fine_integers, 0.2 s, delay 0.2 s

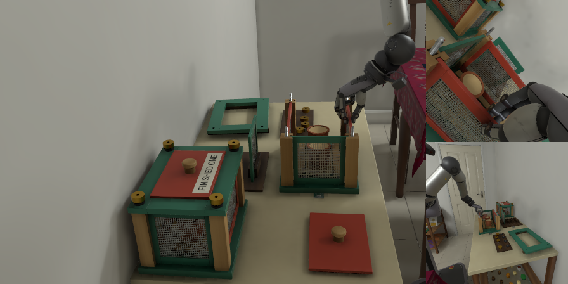R 439 -62 140, 5 -3 -100, 96 -27 6, 2, tips 12 31 105, 20 46 106, 5 46 105, -9 36 48. Base. Camera 826 1042 661, -3 -90 -44, -99 8 -9
43933,-6230,14046,24648,18619,418,215,1230,3145,10512,1983,4606,10595,539,4634,10514,-904,3606,4806,0,0,0

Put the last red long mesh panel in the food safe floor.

43949,-6206,13849,24649,18612,427,756,1216,2825,10534,2028,4952,10617,556,4976,10546,-907,3609,4798,12,5,-2
